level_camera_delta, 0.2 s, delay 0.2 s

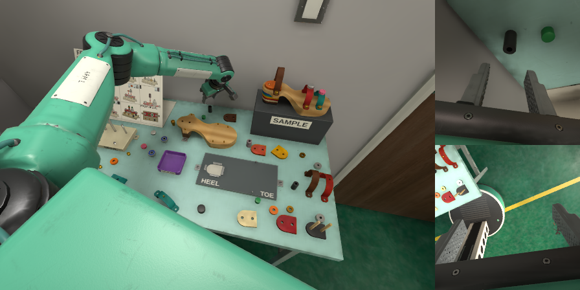R 568 141 128, 0 100 0, 89 0 -46, 110. L -39 582 720, -27 90 34, -78 0 -63, 45. Base. Head 27 52. Camera 662, 0 79 61, 100 0 0

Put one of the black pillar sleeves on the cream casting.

R500500500 L504515500500502500500 B500500500 E500500
